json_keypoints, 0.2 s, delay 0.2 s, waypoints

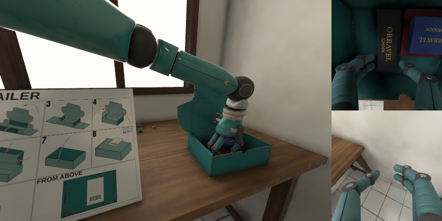R 589 -286 177, 78 0 -63, 1 -100 1, 30, tips 0 -24 145, 12 23 147, -12 23 147. L 562 167 31, 3 6 -100, 86 -50 0, 53, tips 0 35 145, 12 -35 146, -12 -34 147. Base. Head 46 14. Camera 173 67 283, 68 69 -24, 72 -70 0
{"right": {"points": [495.7, -285.8, 252.2, 588.8, -260.5, 176.5, 589.4, -310.8, 177.1], "thumb": [0.0, -24.2, 145.3], "index": [11.5, 23.1, 146.8], "middle": [-11.5, 23.2, 146.8]}, "left": {"points": [558.1, 159.7, 151.0, 593.3, 148.5, 31.1, 530.2, 185.3, 31.4], "thumb": [0.0, 35.5, 145.3], "index": [11.5, -34.8, 146.4], "middle": [-11.5, -34.4, 146.5]}, "base": [0.0, 0.0, 0.000], "head": [0.798, 0.245]}

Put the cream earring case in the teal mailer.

{"right": {"points": [495.0, -285.7, 251.7, 588.8, -260.6, 176.7, 589.4, -310.8, 177.5], "thumb": [0.0, -24.0, 145.3], "index": [11.5, 23.2, 146.7], "middle": [-11.5, 22.4, 146.8]}, "left": {"points": [558.3, 159.7, 176.1, 593.8, 148.3, 56.3, 530.0, 185.4, 56.5], "thumb": [0.0, 36.2, 145.3], "index": [11.5, -35.2, 146.4], "middle": [-11.5, -34.8, 146.6]}, "head": [0.795, 0.245]}
